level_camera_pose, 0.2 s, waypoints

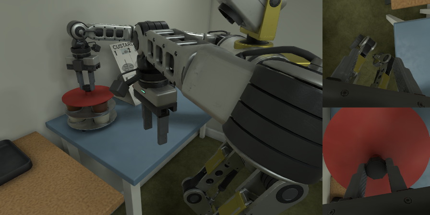R -290 314 780, 0 100 0, 98 0 -18, 33. L -16 281 419, 0 100 0, -50 0 86, 60. Base. Camera 463, 0 46 89, 100 0 0
R428579445500600500598500482033 L496570355500600500450500586060 B500500500

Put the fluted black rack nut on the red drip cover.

R428579445500600500598500481030
